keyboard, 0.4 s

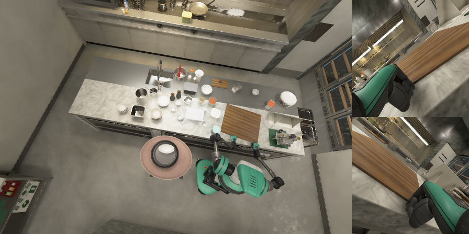R 1121 1912 395, 15 90 40, 30 -43 85, 0, tips 24 43 80, 18 46 124, 6 44 74, -10 40 66, -22 39 60. L 873 1911 482, 14 90 42, -31 44 -84, 0, tips 21 -44 80, 17 -47 124, 6 -44 74, -10 -40 66, -22 -38 59. Base. Camera 1925, 5 93 37, 100 -5 0

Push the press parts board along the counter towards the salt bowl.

R> d3 f1 w15 L> d2 f1 w15
